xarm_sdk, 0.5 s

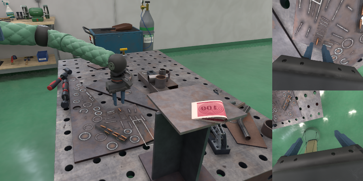R 555 -323 497, 0 0 -100, 0 -100 0, 110. L 862 127 61, 0 0 -100, -99 -15 0, 30. Camera 675 -659 564, 29 83 -48, 94 -34 0
right.set_servo_cartesian([554.7, -322.9, 496.5, -180.0, 0.1, 0.0])
right.set_gripper_position(850)
left.set_servo_cartesian([862.0, 127.4, 60.7, 179.8, 0.1, -81.3])
left.set_gripper_position(230)

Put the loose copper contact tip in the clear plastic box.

right.set_servo_cartesian([554.7, -323.1, 496.4, -180.0, 0.1, 0.0])
left.set_servo_cartesian([861.9, 126.3, 55.3, 180.1, 0.1, -82.1])
